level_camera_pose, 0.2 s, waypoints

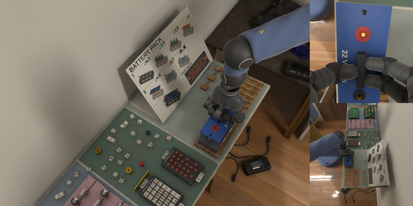R 169 977 563, -2 100 2, -80 -3 59, 8, tips 0 -16 158, 15 14 160, -15 15 159. Base. Camera 1092, -8 83 55, 100 9 0
R542744391498600502420497559008t500500500i500500500m500500500 B500500500

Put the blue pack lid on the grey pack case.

R542744391498600502419497559000t500510496i500490495m500491496
